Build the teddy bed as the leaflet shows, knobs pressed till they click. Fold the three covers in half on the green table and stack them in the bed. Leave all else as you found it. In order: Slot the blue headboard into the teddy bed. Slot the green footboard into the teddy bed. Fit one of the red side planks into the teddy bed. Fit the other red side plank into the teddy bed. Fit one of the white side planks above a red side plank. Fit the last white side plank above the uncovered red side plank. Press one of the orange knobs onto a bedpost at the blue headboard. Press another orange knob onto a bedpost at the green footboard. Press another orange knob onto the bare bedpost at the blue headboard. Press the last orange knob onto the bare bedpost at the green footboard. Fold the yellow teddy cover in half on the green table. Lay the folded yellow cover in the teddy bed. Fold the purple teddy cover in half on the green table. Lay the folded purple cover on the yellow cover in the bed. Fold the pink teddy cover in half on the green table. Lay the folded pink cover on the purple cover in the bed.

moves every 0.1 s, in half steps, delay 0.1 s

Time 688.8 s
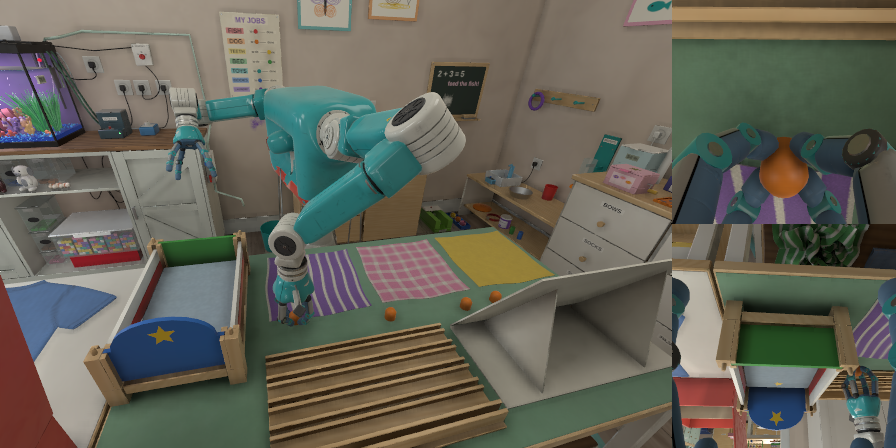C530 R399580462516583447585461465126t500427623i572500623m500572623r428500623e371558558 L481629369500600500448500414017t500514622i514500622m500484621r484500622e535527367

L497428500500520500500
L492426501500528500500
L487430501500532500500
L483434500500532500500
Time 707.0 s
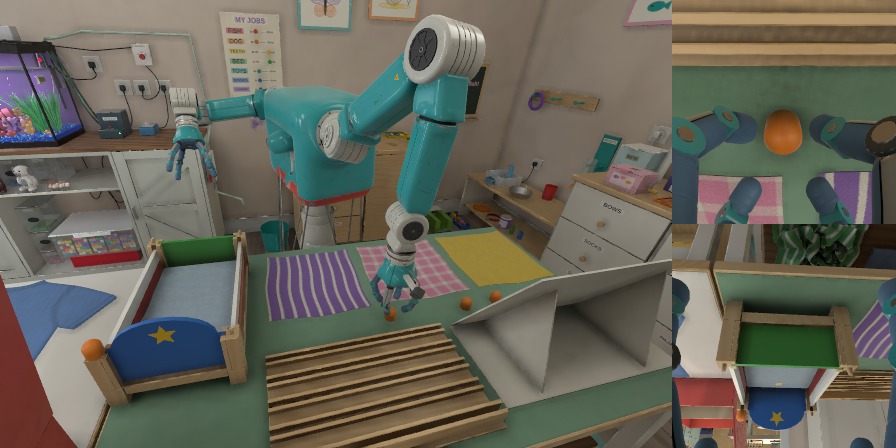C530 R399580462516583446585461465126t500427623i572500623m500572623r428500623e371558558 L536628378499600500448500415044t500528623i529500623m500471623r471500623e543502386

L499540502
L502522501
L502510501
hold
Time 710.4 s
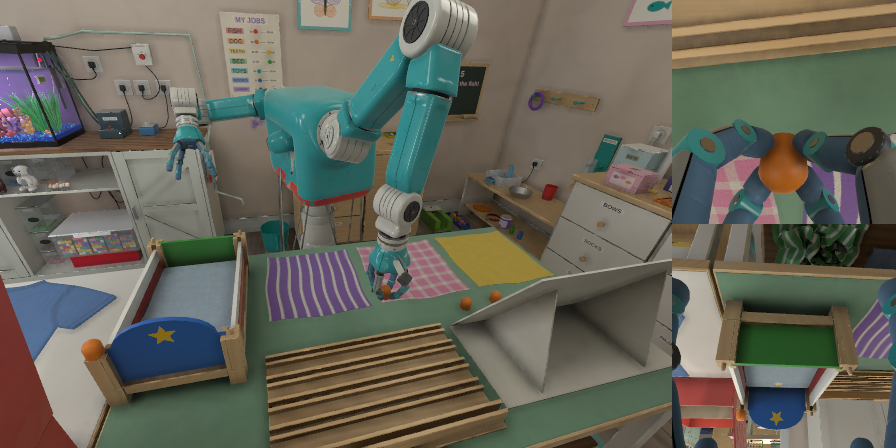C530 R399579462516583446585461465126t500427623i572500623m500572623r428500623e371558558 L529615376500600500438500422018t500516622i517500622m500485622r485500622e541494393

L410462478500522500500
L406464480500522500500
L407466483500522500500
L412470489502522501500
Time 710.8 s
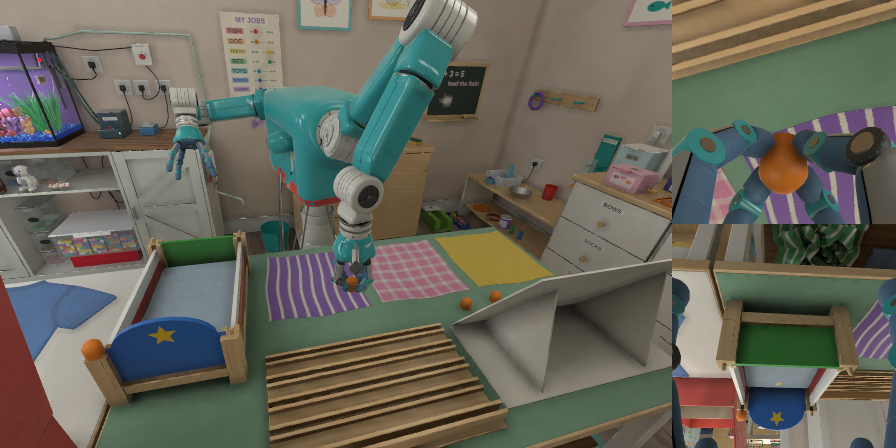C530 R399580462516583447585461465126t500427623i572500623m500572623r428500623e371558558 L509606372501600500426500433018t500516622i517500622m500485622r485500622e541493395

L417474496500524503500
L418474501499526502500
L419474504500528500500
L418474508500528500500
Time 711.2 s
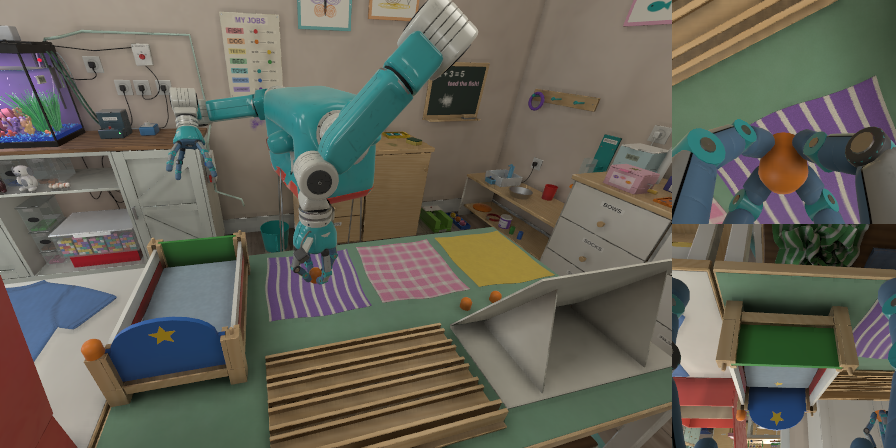C530 R399580462516583446585461465126t500427623i572500623m500572623r428500623e371558558 L490600371500600500414500448018t500516622i517500622m500485622r485500622e540496390

L418476513499528502500
L415478516499528502500
L414478518500528500500
L416482519500528500500
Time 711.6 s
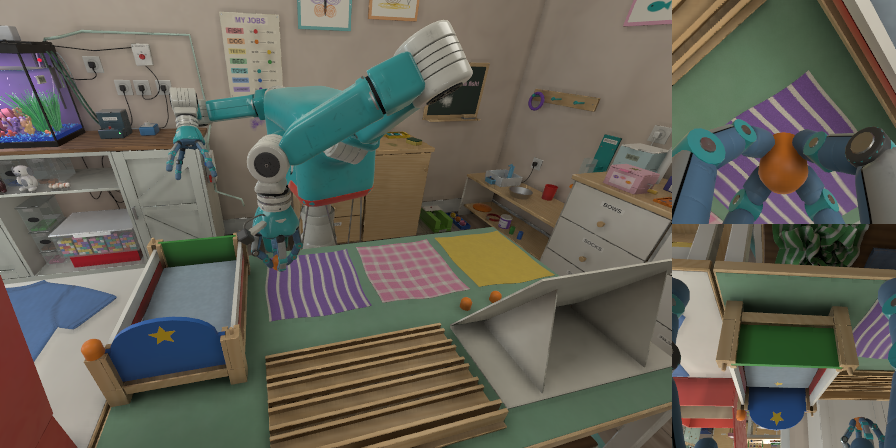C530 R399580462516583446585461465126t500427623i572500623m500572623r428500623e371558558 L472594374500600499405500468018t500516622i517500622m500485622r485500622e537506379

L416484519502528501500e454656416
L416488522500528500500i465500471m499537470r536500470e424652431
L415492523500528500500m499537470e400624454
L416496526500528500500i466500472m499536471r535500472e391592474
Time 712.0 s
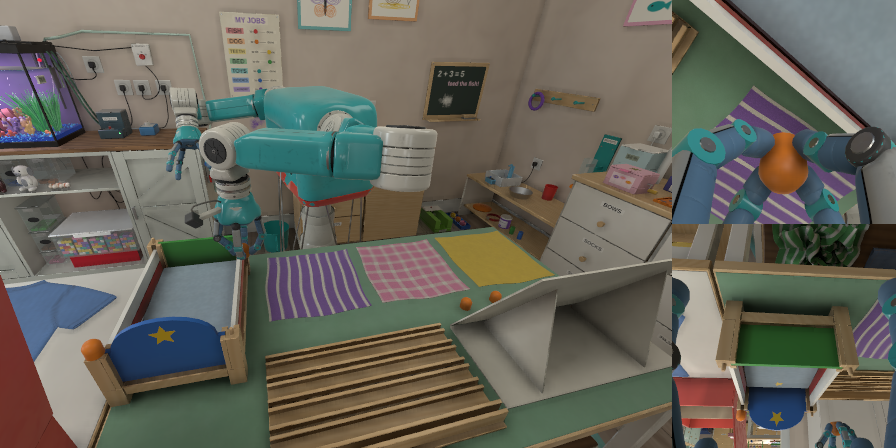C530 R399580462516583447585461465126t500427623i572500623m500572623r428500623e371558558 L453590378500600500401500488018t500516622i517500622m500485622r485500622e526536362

L420500527500526500500m499536471e399562487
L416502532499526502500m499536471e399532497
L413502537499526502500e395510507
L411502540500526500500e399498512
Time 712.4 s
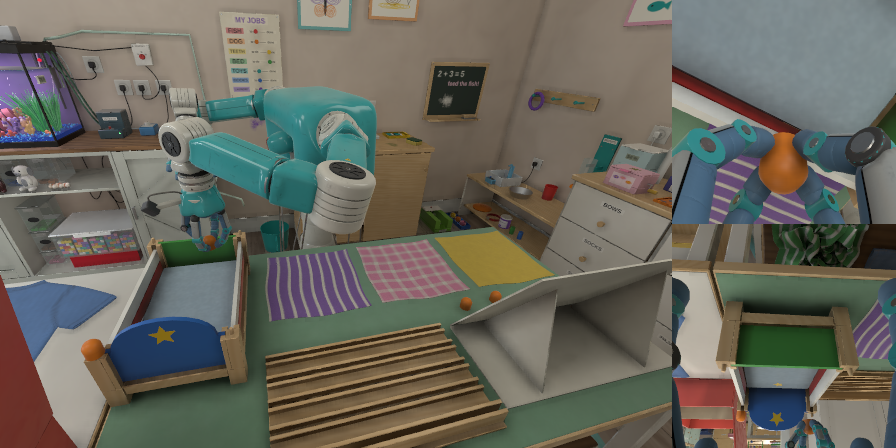C530 R399579462516583447585461465126t500427623i572500623m500572623r428500623e371558558 L434590384500600500400500508018t500516622i517500622m500485622r485500622e503552359

L413506544500526500500e401504518
L412506545499526502500e401494526
L415506548499526502500e410492530
L421506547499526502500e414496535
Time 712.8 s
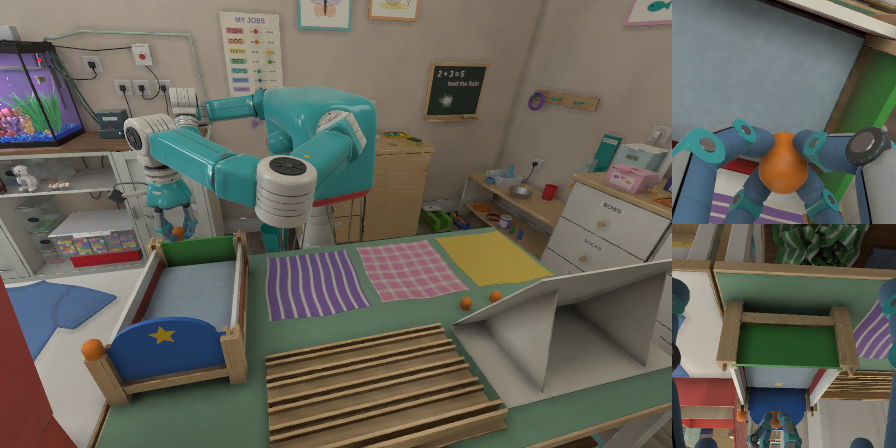C530 R399580462516583447585461465126t500427623i572500623m500572623r428500623e371558558 L414591393500600500404500528018t500516622i517500622m500485622r485500622e481551363

L424508545499526502500e422502538
L431510542502526501500e431506539
L440510536502524501500e442506537
L455516529499520502500
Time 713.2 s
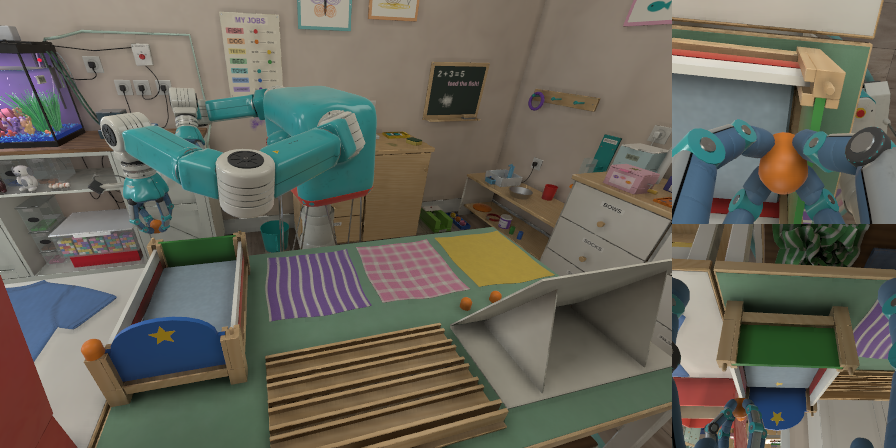C530 R399579462516583446585461465126t500427623i572500623m500572623r428500623e371558558 L398593403500600500411500546018t500516622i517500622m500485622r485500622e463552371

L467524523499514502500
L477530515
L487532508
L496524502
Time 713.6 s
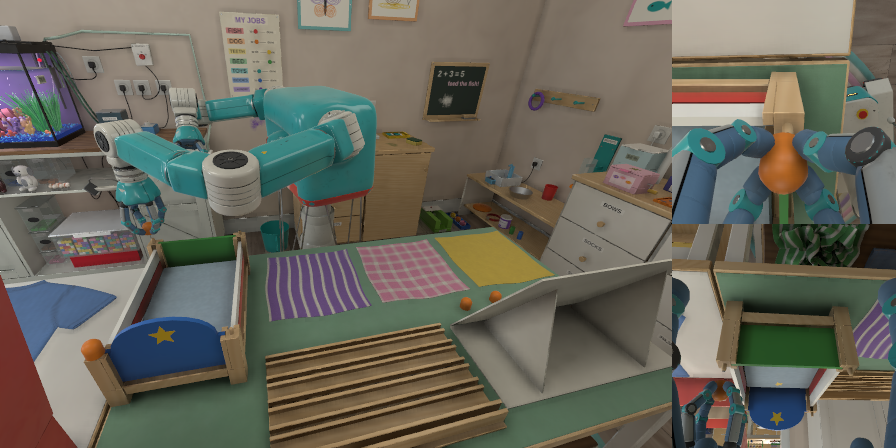C530 R399580462516583447585461465126t500427623i572500623m500572623r428500623e371558558 L391598407500600500416500554018t500516622i517500622m500485622r485500622e456554377

L500510503
hold
hold
hold
hold
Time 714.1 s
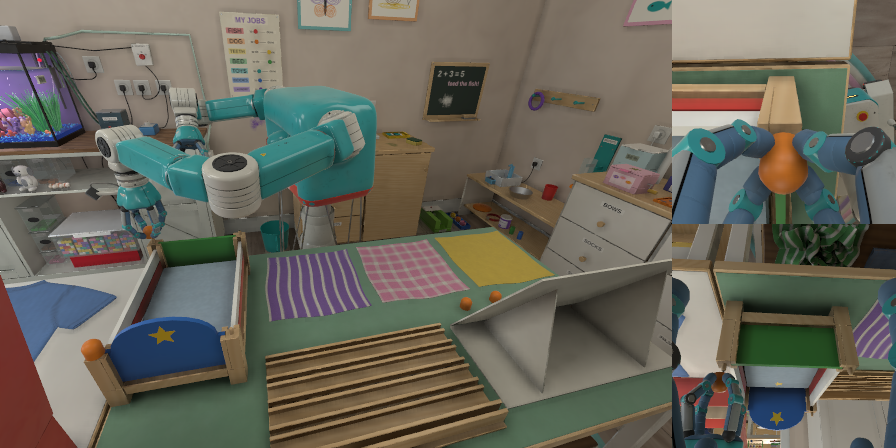C530 R399580462516583447585461465126t500427623i572500623m500572623r428500623e371558558 L390600408500600500416500554018t500516622i517500622m500485622r485500622e455555377

hold
L503500500t500474483i465500471m499536471
hold
Lm499536471
Lm499536471
Lm499536471
Lm499536471
L503502502m499536471
L505506503m499536471
L505506503m499536471
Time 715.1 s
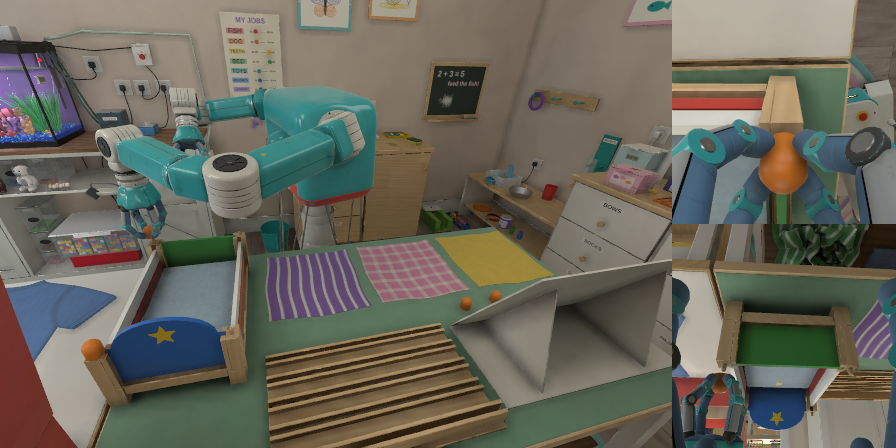C530 R399580462516583447585461465126t500427623i572500623m500572623r428500623e371558558 L391600408500600500416500554018t500516622i517500622m500485622r485500622e456555377

L503506502m499536472
L503508502m498536472
L503510502m498536471r535501472
L502510501m498536471r535501472
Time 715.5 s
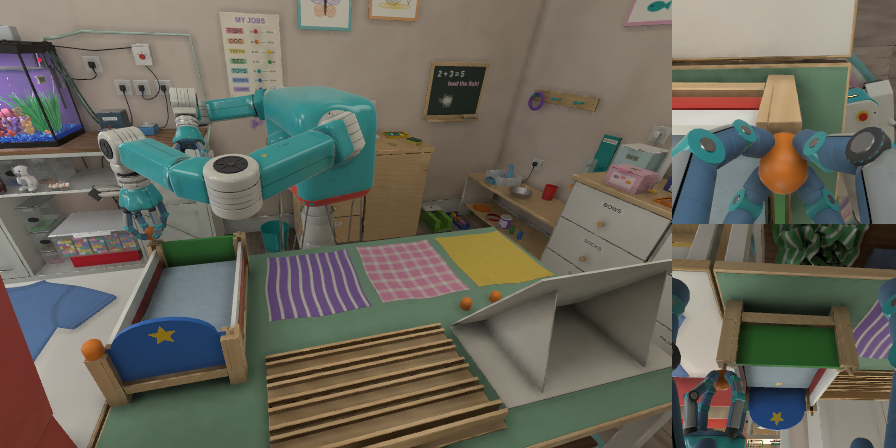C530 R399580462516583447585461465126t500427623i572500623m500572623r428500623e371558558 L391601408500600500416500554018t500516622i517500622m500485622r485500622e456556377

L502510501i465501470m498536471r535501472
L502510501i465501470m498536471r535501472
L502510501i465501470m498536471r535501472
L502510501i465501470m498536471r535501472
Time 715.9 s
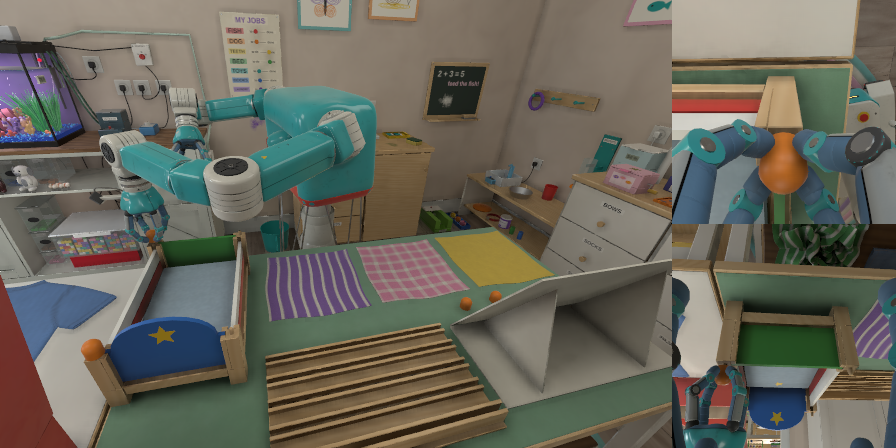C530 R399580462516583447585461465126t500427623i572500623m500572623r428500623e371558558 L391603408500600500416500554018t500516622i517500622m500485622r485500622e456557377

L502510501i465501470m498536471r535501472
L502510501i465501470m498536471r535501472
L502510501t500471480i462501465m498539466r538501466
Lt500469476i460501459m499542460r541501460
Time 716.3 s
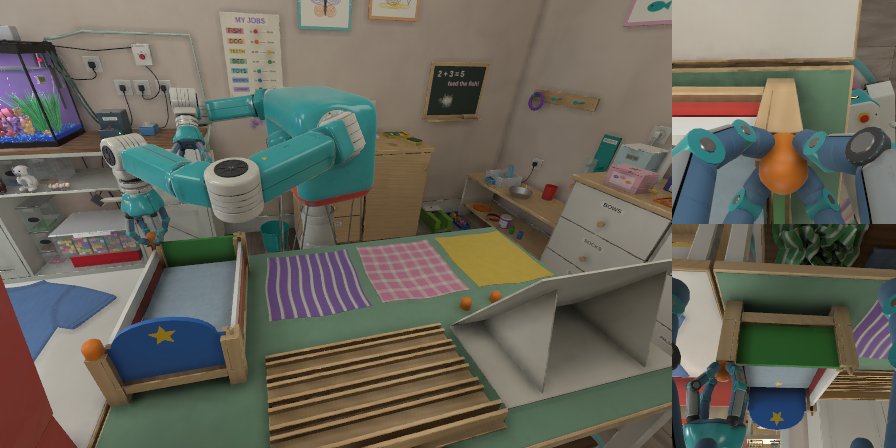C530 R399580462516583446585461465126t500427623i572500623m500572623r428500623e371558558 L391604408499600500416500554018t500516622i517500622m500485622r485500622e456558377

Lt500466471i458500453m499544453r543500454
L502502501t500466472m499544454
Li458500454m499544454
Lm499544454
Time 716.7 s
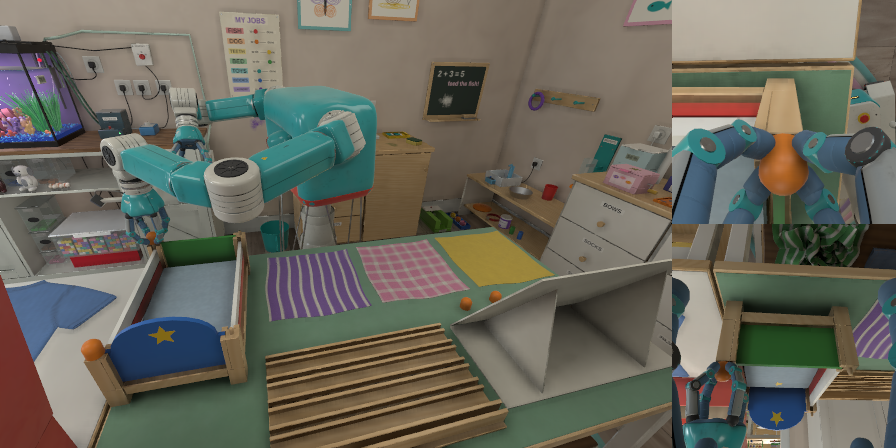C530 R399580462516583447585461465126t500427623i572500623m500572623r428500623e371558558 L391604408500600500416500554017t500516622i516500621m500485622r486500622e456558377

Lm499544454
Lm499544453
Lm499544454
Lm499544454
L503504502m499544454
L503506502m499544453
L502508501m499544454
L502510501m499544454
L502512501m499544454
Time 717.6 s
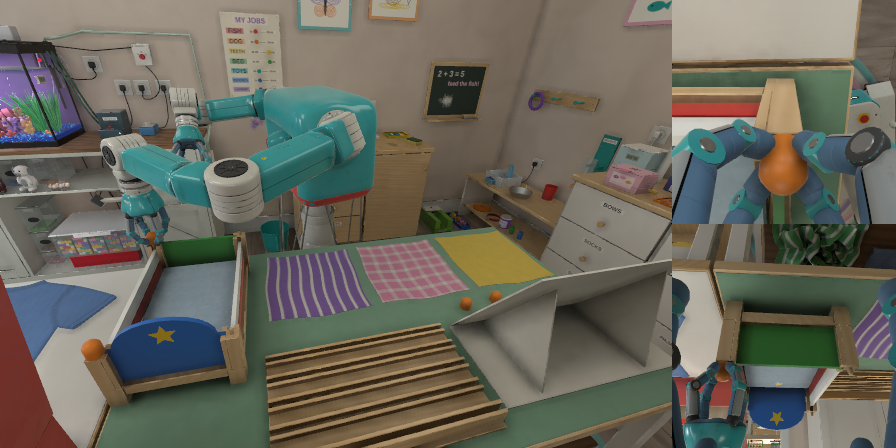C530 R399580462516583447585461465126t500427623i572500623m500572623r428500623e371558558 L391604408500600500416500554017t500515622i516500621m500485622r486500622e456558377

L502514501m499544454
L503516502m498544454
L503518502m498544454
Lt499467473m498544454
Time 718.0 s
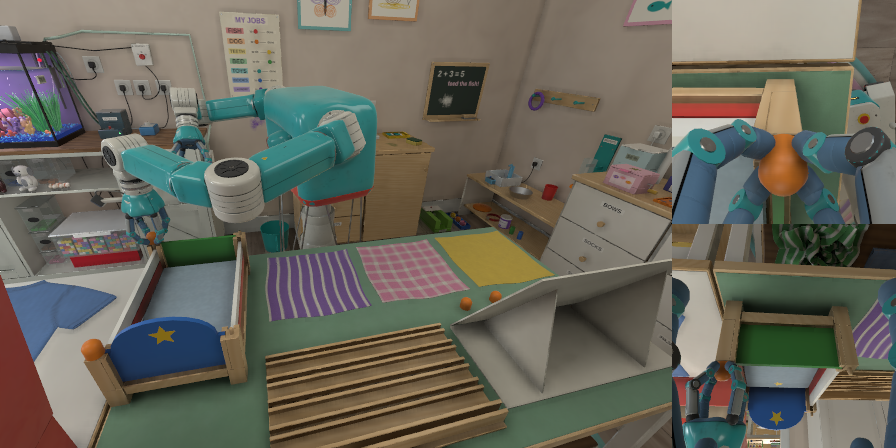C530 R399580462516583446585461465126t500427623i572500623m500572623r428500623e371558558 L391605408499600500416499554017t500515622i516500621m500485622r486500622e456558377

L502520501t499467473m498544454
L502522501t499467473m498544454
Lt500467471i459500458m500544452r543500453
L504522501
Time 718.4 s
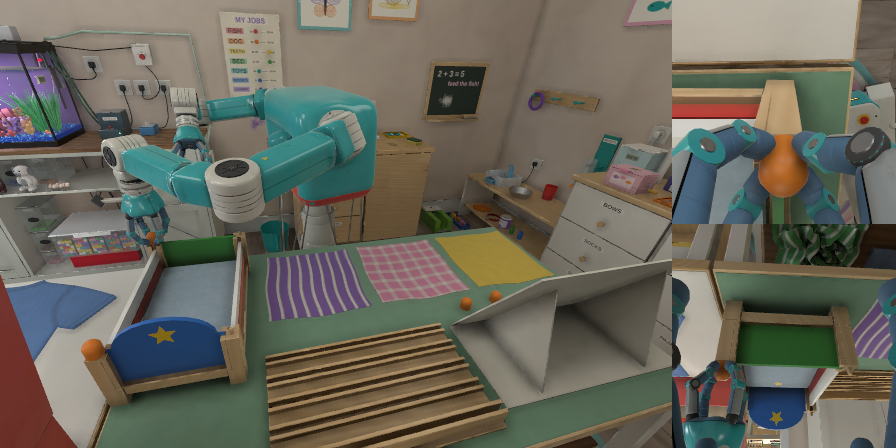C530 R399579462516583446585461465126t500427623i572500623m500572623r428500623e371558558 L391605408499600500416499554017t500515621i516500621m500485622r486500622e456558377

hold
hold
L503524500
L503526500
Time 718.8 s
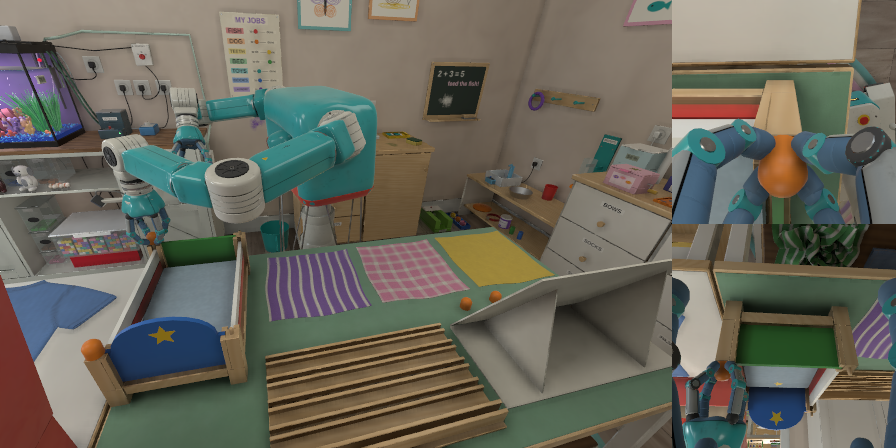C530 R399580462516583446585461465126t500427623i572500623m500572623r428500623e371558558 L391605408499600500416499554017t500515621i516500621m500485622r486500622e456558377

L503528502
L503528502
L503530502
L503532502
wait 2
L503526502
L503520502
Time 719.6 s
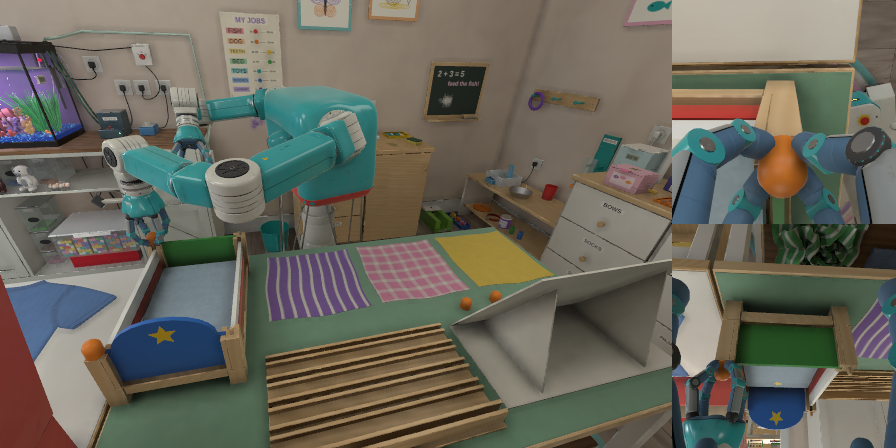C530 R399579463516583446585461465126t500427623i572500623m500572623r428500623e371558558 L391605408499600500416499554017t500515621i516500621m500485622r486500621e456558377

L503516502
L503510502
L503506502
L503500502
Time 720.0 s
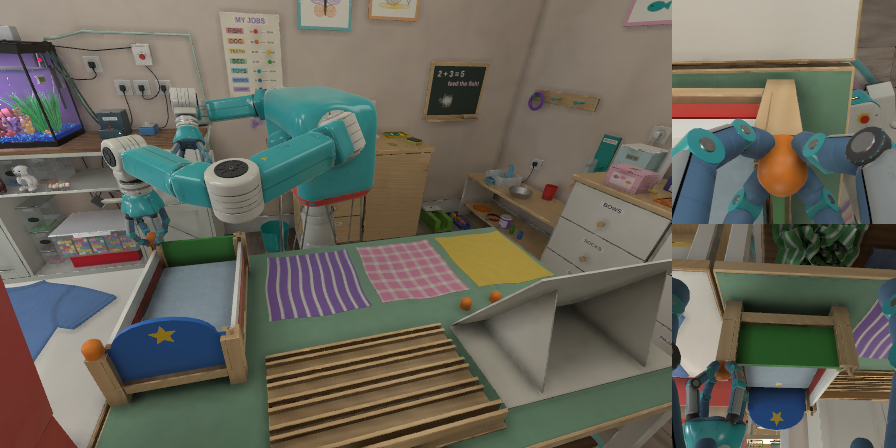C530 R399580462516583447585461465126t500427623i572500623m500572623r428500623e371558558 L391605408500600500416500554017t500515621i516500621m500485622r486500621e456558377

L503496502
L503490502
hold
hold
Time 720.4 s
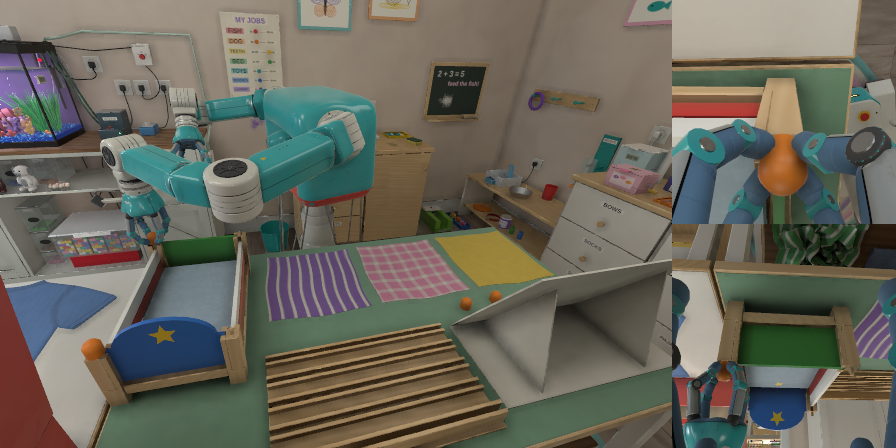C530 R399580462516583447585461465126t500427623i572500623m500572623r428500623e371558558 L391604408500600500416500554017t500515621i516500621m500485622r486500621e456558377

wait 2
L502498501
L502502501
hold
L502500501t500473480i464500470m500538467r537500468
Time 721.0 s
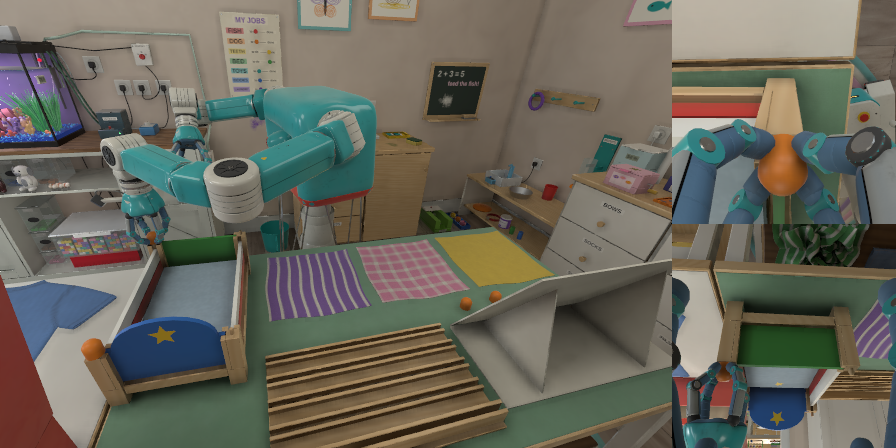C530 R399580462516583447585461465126t500427623i572500623m500572623r428500623e371558558 L391605408500600500416500554017t500515621i516500621m500485622r486500621e456558377

Lt500490495i485500493m500516492r515500492
Lt500501500i500500501m500500501r500500501
Lt500502500i501500500m500498500r499500500
Lt500502499i502500499m500498499r498500499
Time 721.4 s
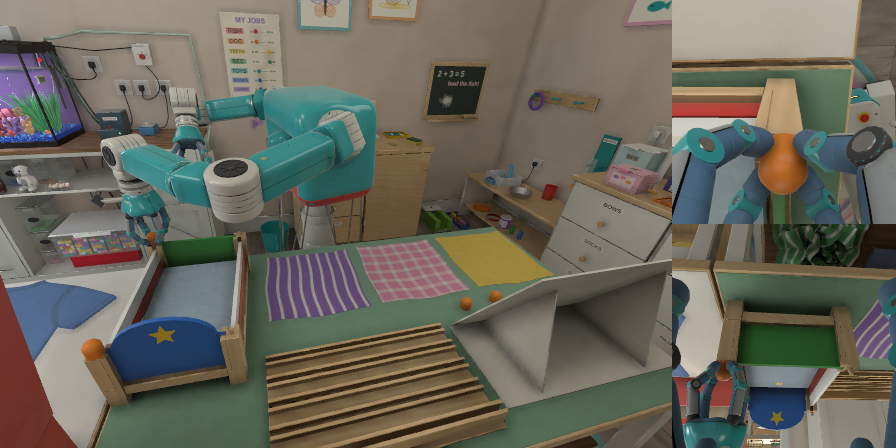C530 R399580462516583447585461465126t500427623i572500623m500572623r428500623e371558558 L391604408500600500416500554020t500517622i518500622m500484623r485500622e456558377

Lt500503499i503500499m500497499r497500499
Lt500510501i510500500m500489500r488500500
Lt500511501i510500500m500489500r487500500
Lt500507501i507500501r491500501
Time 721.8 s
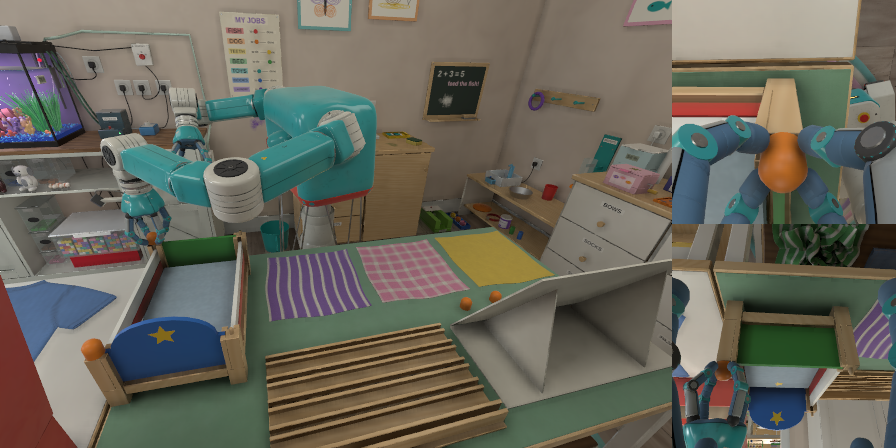C530 R399580462516583447585461465126t500427623i572500623m500572623r428500623e371558558 L391604408500600500416500554029t500522622i522500622m500480623r480500622e456558377

Lm500496501
hold
hold
L502488501
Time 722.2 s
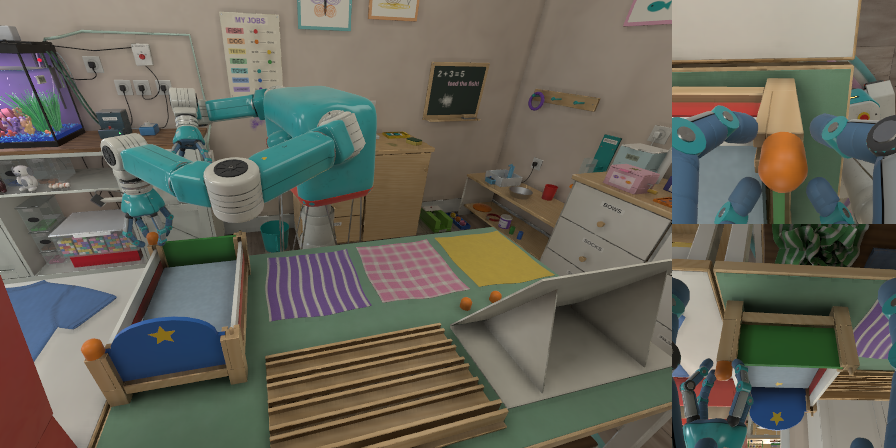C530 R399580462516583447585461465126t500427623i572500623m500572623r428500623e371558558 L391604408500600500416500554045t500529623i529500623m500471624r471500623e456558377

L502474501
L502462501
L503458500
L509462491500494500500
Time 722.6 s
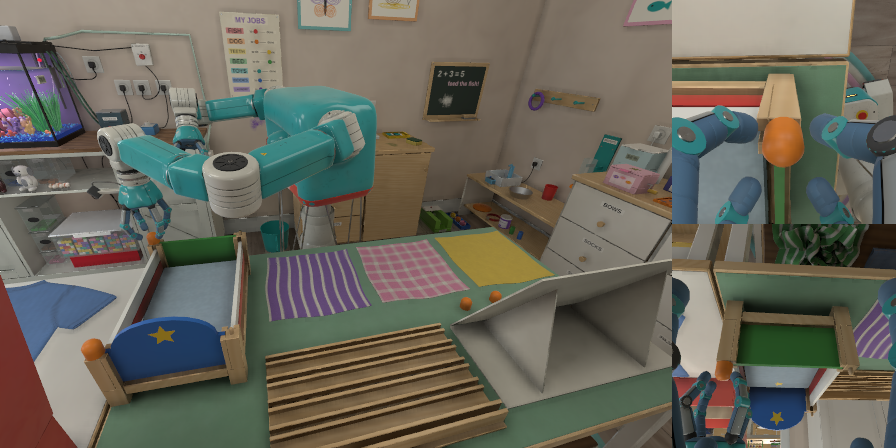C530 R399580462516583447585461465126t500427623i572500623m500572623r428500623e371558558 L391597408500600500416500554045t500529623i529500623m500471624r471500623e456554377

L517472480500488500500
L528478461500484500500
L538482446501484498500
L545490439501486498500
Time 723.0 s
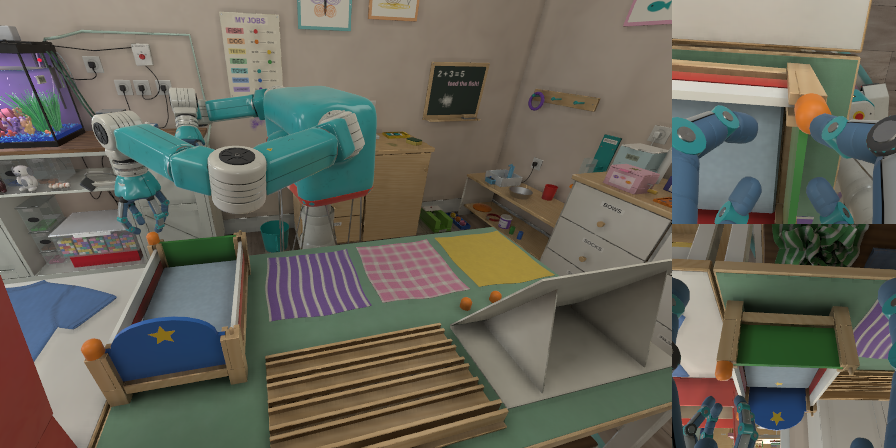C530 R399580462516583446585461465126t500427623i572500623m500572623r428500623e371558558 L395591402500600500411500546045t500529623i529500623m500471624r471500623e459551374

L544494441500488500500
L537496450500490500500
L528500464500492500500
L515502482
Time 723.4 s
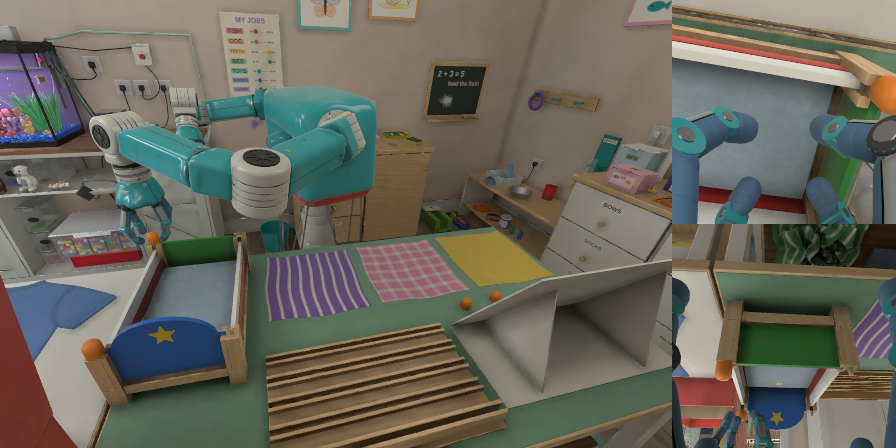C530 R399580462516583447585461465126t500427623i572500623m500572623r428500623e371558558 L404590390500600500407500538045t500529623i529500623m500471624r471500623e470550367

hold
hold
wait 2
B499500500
B491500500
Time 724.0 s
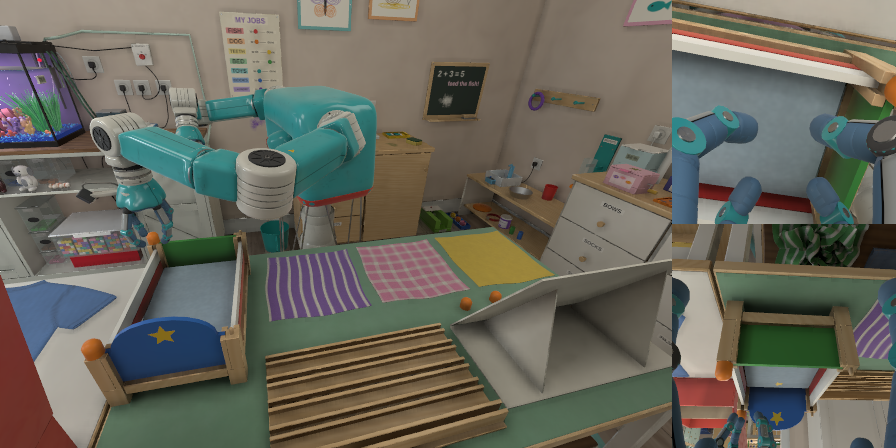C530 R399580462516583447585461465126t500427623i572500623m500572623r428500623e371558558 L405590388500600500407500537045t500529623i529500623m500471624r471500623e472550366

B477500500
B463500500
B453500500
B449500500
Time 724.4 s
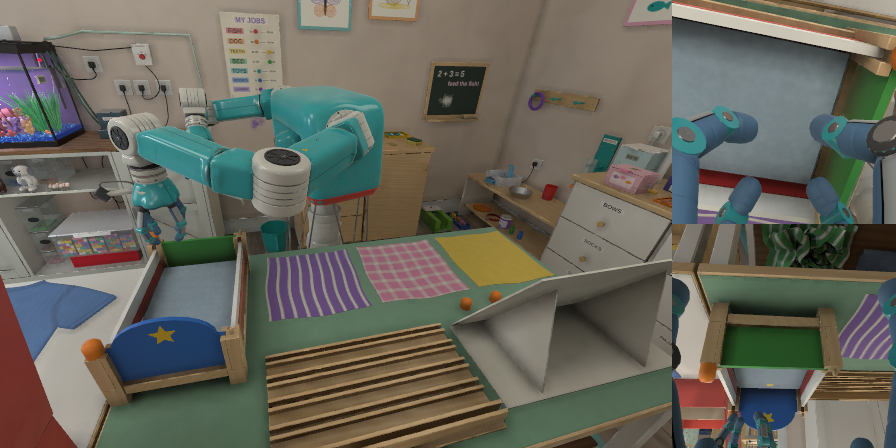C530 R407580466516583447585461465126t500427623i572500623m500572623r428500623e380558562 L413590392500600500407500537045t500529623i529500623m500471624r471500623e481550370

B449500500
L500502500 B456500500
B467500500
B483500500
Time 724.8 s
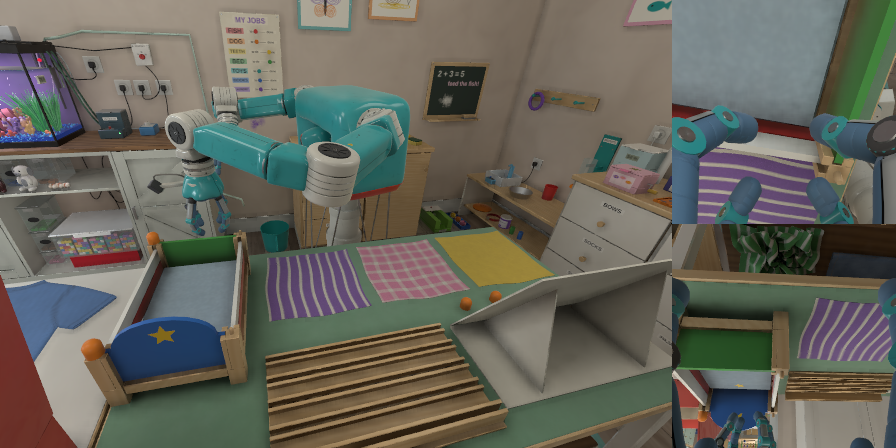C530 R427579475516583446585461465126t500427623i572500623m500572623r428500623e399558570 L433590401500600500407500537045t500529623i529500623m500471624r471500623e500550379

hold
hold
hold
hold
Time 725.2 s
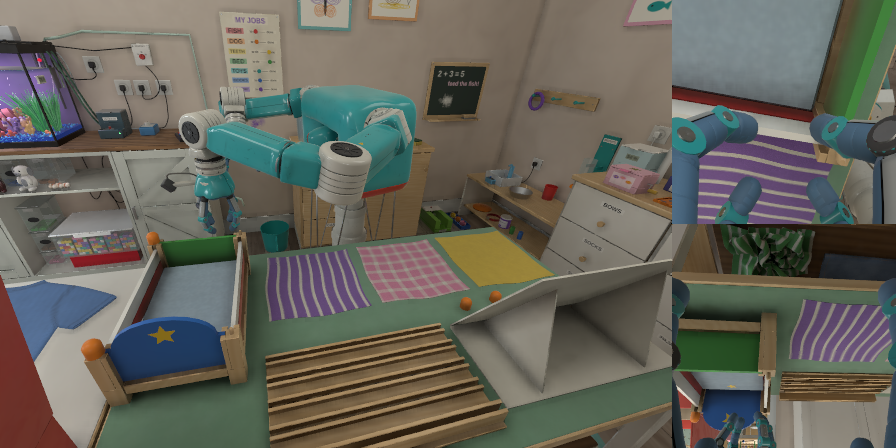C530 R430580477516583447585461465126t500427623i572500623m500572623r428500623e403558572 L436590403500600500407500537045t500529623i529500623m500471624r471500623e504550380

hold
hold
L513502492500498500500
L528500485
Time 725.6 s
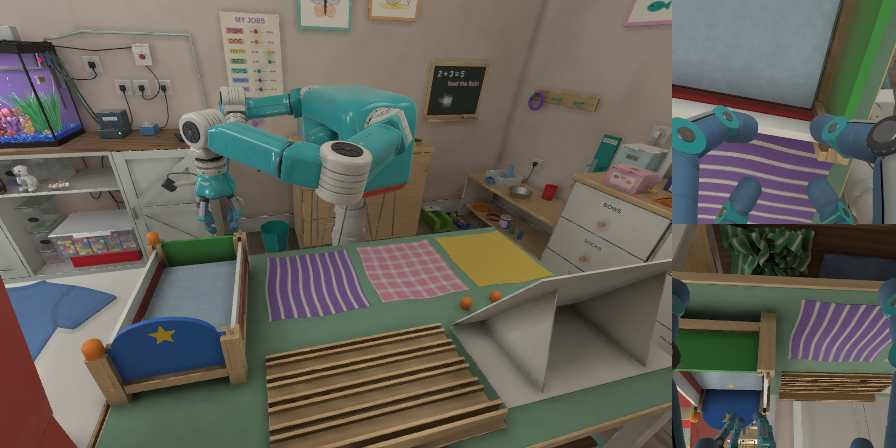C530 R431580477516583447585461465126t500427623i572500623m500572623r428500623e403558572 L437590403500600500407500537045t500529623i529500623m500471624r471500623e504550380

L543502474500496500500
L556504466500492500500
L568504460500490500500
L578504455500490500500
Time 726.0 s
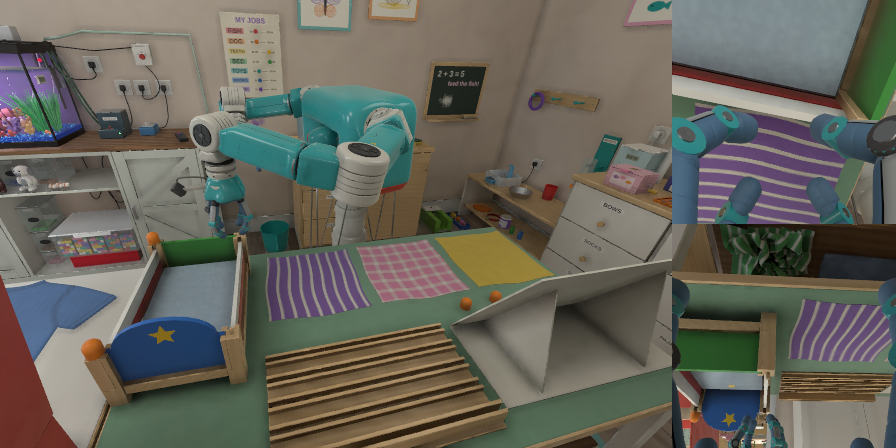C530 R431580477516583447585461465126t500427623i572500623m500572623r428500623e403558572 L445590397500600500406500533045t500529623i529500623m500471624r471500623e513549377

L582506457500490500500
L581508462500490500500
L580508466500490500500
L581508472500492500500
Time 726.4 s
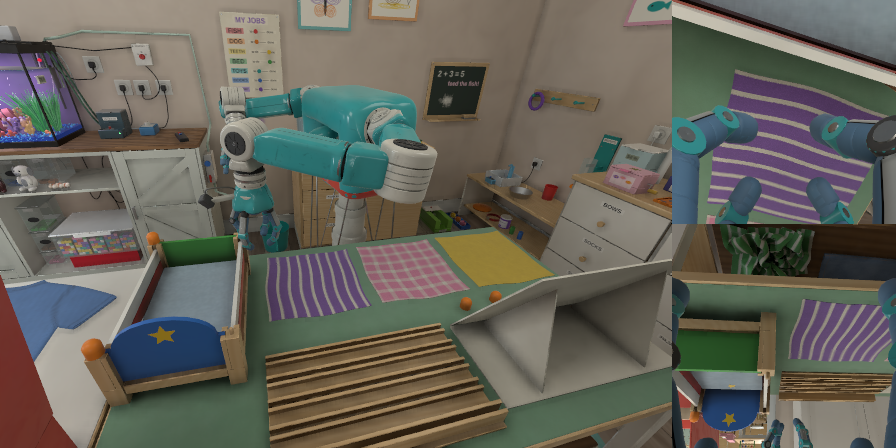C530 R431580477516583447585461465126t500427623i572500623m500572623r428500623e403558572 L462591388500600500403500526045t500529623i529500623m500471624r471500623e533545373

L581508479500494500500
L583510483500494500500
L584512486501498498500
L584512488501502498500
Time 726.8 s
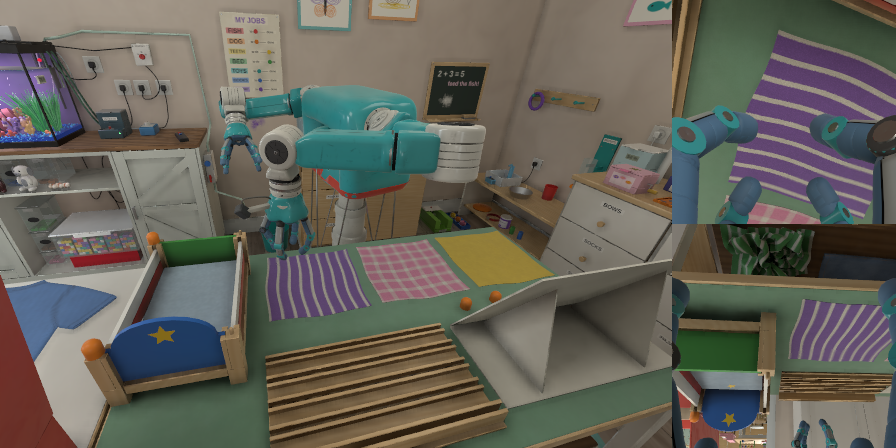C530 R431580477516583447585461465126t500427623i572500623m500572623r428500623e403558572 L480593382499600500402500521045t500529623i529500623m500471624r471500623e552536375

L586514490500504500500
L589516492500504500500
L591518493500504500500
L589518492500504500500
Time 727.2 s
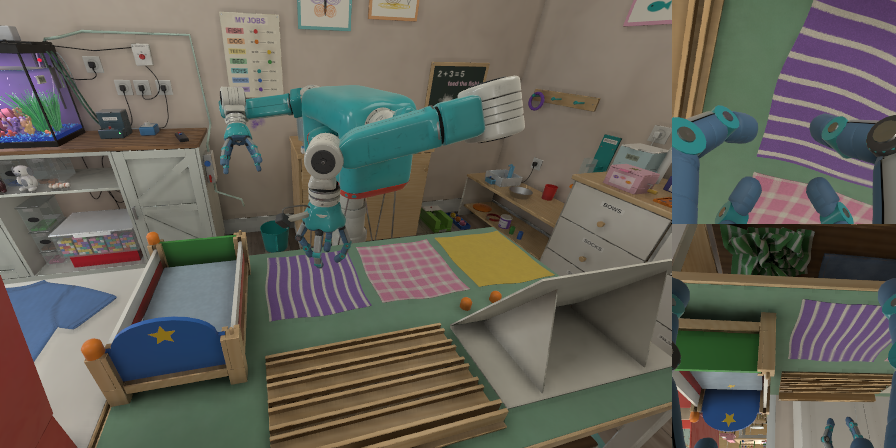C530 R431580477516583447585461465126t500427623i572500623m500572623r428500623e403558572 L499596380500600500403500523045t500529623i529500623m500471624r471500623e567520385

L588520493500504500500e538444557
L588522496
L589522499500504500500
L589522499
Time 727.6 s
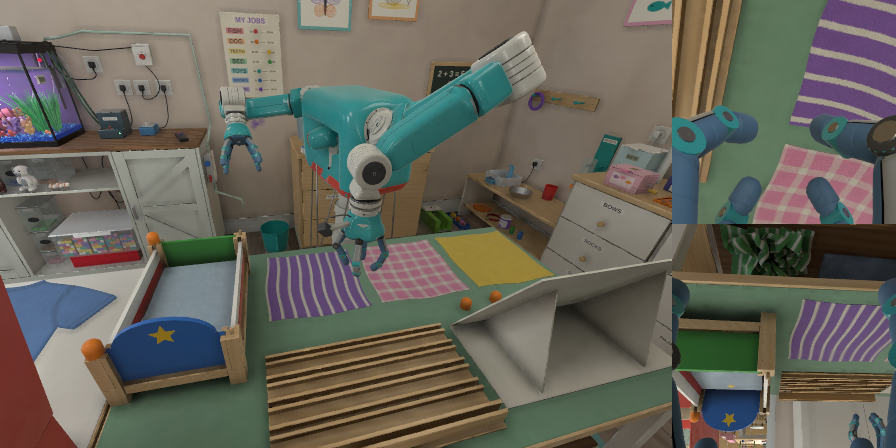C530 R431580477516583447585461465126t500427623i572500623m500572623r428500623e403558572 L518599379500600500403500526045t500529623i529500623m500471624r471500623e576507397

L587524502500504500500
L585526504500508500500
L589526509500510500500
L593526514500512500500
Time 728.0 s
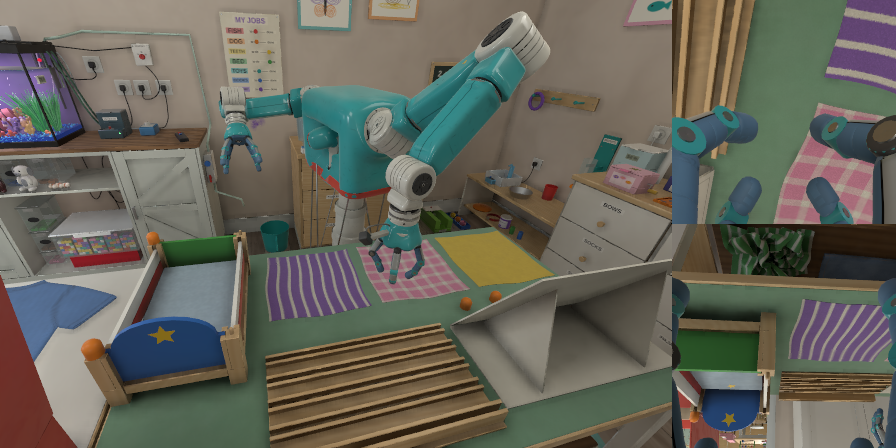C530 R431580477516583447585461465126t500427623i572500623m500572623r428500623e403558572 L537604379500600500405500530045t500529623i529500623m500471624r471500623e580500407

L595528518498512499500
L594530520498514499500
L594532522501514498500e506492519
L590534522501512498500e504496508
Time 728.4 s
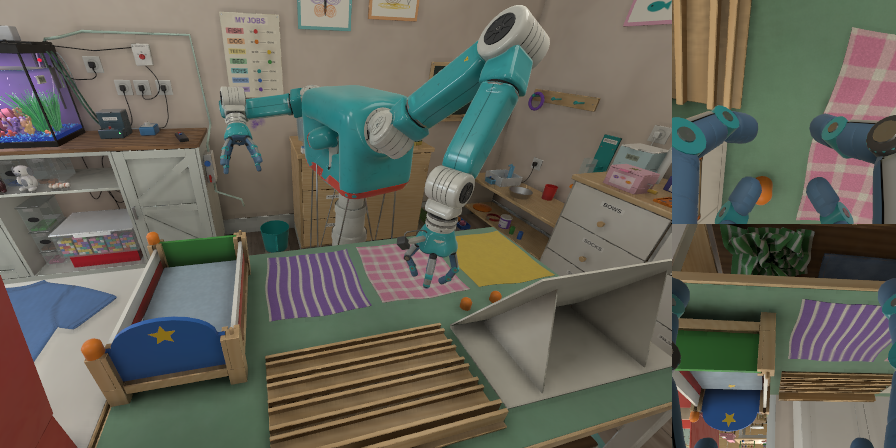C530 R431580477516583447585461465126t500427623i572500623m500572623r428500623e403558572 L558610382500600500408500539045t500529623i529500623m500471624r471500623e583497414

L583538522500514500500e509506501
L572542519500514500500e509514491
L560548513501512498500e505522476
L546552508500512500500
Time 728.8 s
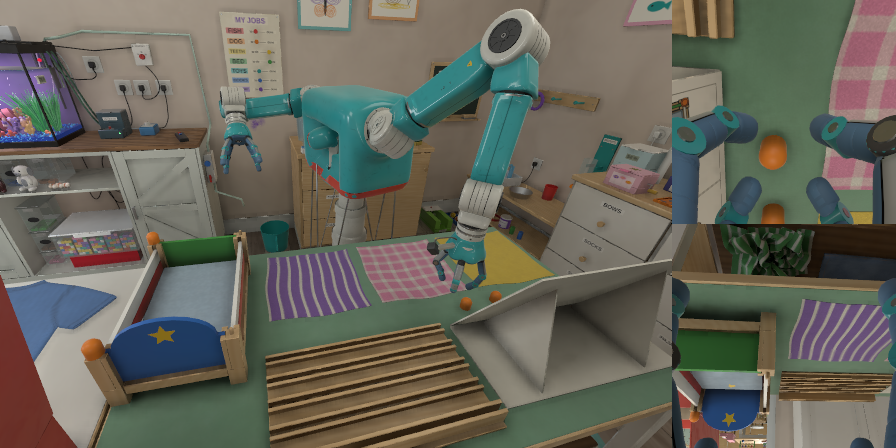C530 R431580477516583446585461465126t500427623i572500623m500572623r428500623e403558572 L576618387499600500412500547045t500529623i529500623m500471624r471500623e585498414

L532556503
L522558501498502499500
L512552496
L507540497
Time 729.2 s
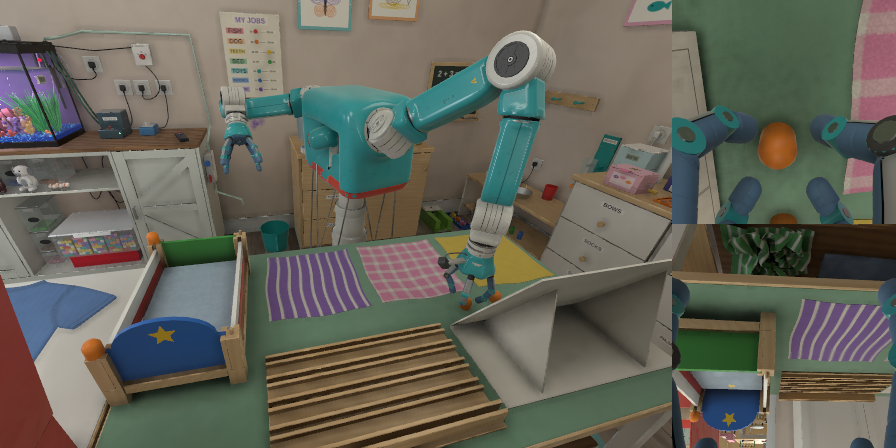C530 R431579477516583446585461465126t500427623i572500623m500572623r428500623e403558572 L584629388499600500415500552045t500529623i529500623m500471624r471500623e585507405

L504522498
L503508500
hold
hold
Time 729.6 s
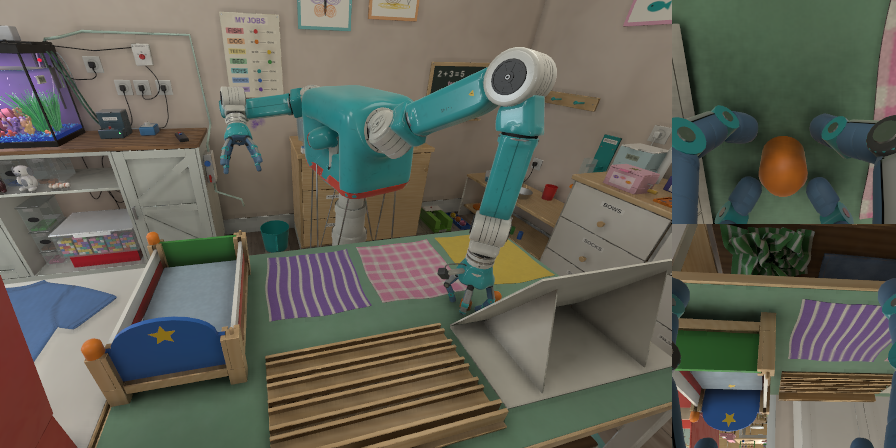C530 R431580477516583446585461465126t500427623i572500623m500572623r428500623e403558572 L585635387500600500415500552045t500529623i529500623m500471624r471500623e584511400

hold
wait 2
L500504503
hold
hold
